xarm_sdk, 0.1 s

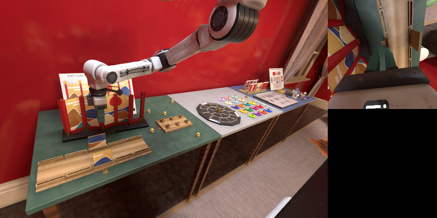R 614 354 162, 0 -1 -100, -100 6 0, 20. Base. Camera -22 456 570, 72 -51 -47, -52 -85 13
arm.set_servo_cartesian([613.7, 353.6, 162.2, 180.0, -0.5, -93.3])
arm.set_gripper_position(181)
base.move(0.0, 0.0, 0.0)

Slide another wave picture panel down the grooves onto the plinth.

arm.set_servo_cartesian([591.9, 378.8, 128.9, 180.3, -0.1, -89.8])
base.move(0.1, -0.1, 0.0)
